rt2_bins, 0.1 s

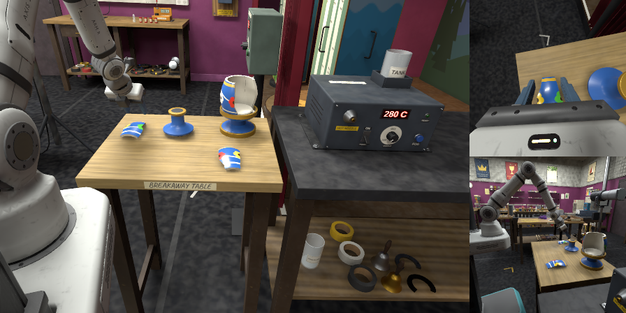R 647 -175 66, 51 -22 -83, -38 -93 1, 52. Camera -360 -228 465, 82 -26 -52, -28 -96 4

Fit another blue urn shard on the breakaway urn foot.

0 129 127 124 128 128 128 135
